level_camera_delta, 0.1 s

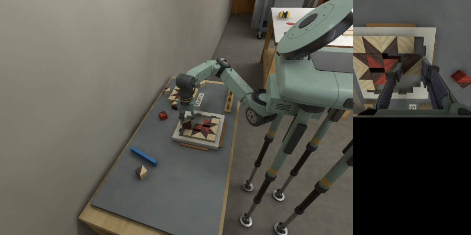R 12 700 727, 0 100 0, -95 0 32, 41. Base. Camera 1647, -4 68 73, 100 7 0

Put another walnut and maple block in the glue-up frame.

R500523500501500500492
